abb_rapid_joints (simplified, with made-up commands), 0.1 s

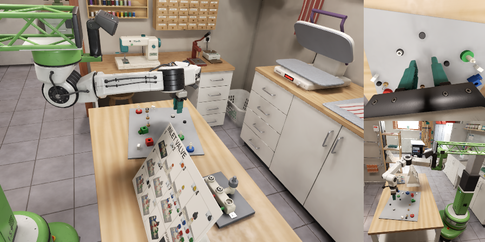R joints 11 96 -108 75 -79 75 52, 828 253 105, 0 -1 -100, 16 -99 1, 32. Torso joints 463. Base. Camera 466 -865 769, 28 80 -53, 95 -29 7
MoveAbsJ [11.4,95.9,-107.7,75.2,-79.4,75.0,52.0], v10, fine, tool0;
g_MoveTo 32.2;
Set_torso [462.6];
Set_base [0.0,0.0,0.0];

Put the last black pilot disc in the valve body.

MoveAbsJ [4.3,94.1,-108.0,68.9,-79.4,75.1,53.1], v300, fine, tool0;
Set_base [0.0,-0.1,0.0];
